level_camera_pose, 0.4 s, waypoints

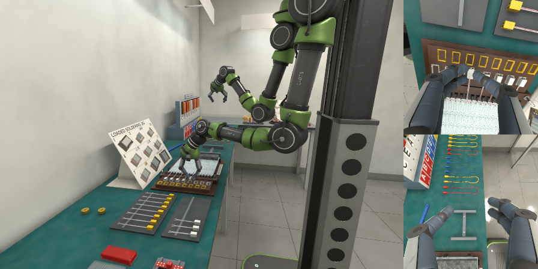R 116 111 1475, 14 78 61, 99 -7 -14, 62, tips 0 -40 146, 12 39 146, -12 39 147. L -51 413 888, 0 100 -1, -99 0 15, 7, tips 0 12 145, 12 -12 146, -12 -12 146. Base. Camera 481, 0 24 97, 100 0 0
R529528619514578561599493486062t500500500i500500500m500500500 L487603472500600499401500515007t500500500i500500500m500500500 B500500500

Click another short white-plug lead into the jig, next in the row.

L486606477500600500403500524000t500491496i500507497m500506497 B501499500
